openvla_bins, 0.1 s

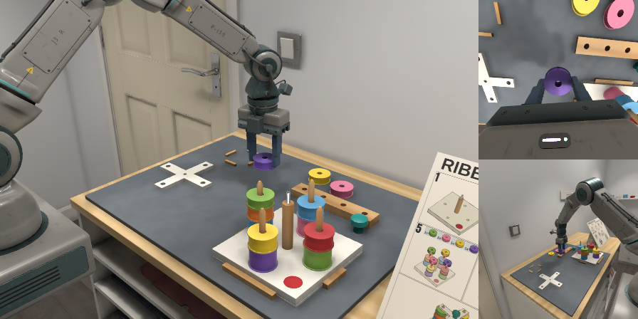R 59 -3 1119, 4 90 43, 82 21 -53, 53. Base. Camera 597, -3 -90 -43

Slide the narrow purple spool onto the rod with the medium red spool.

132 127 110 128 128 128 101 128 128 128
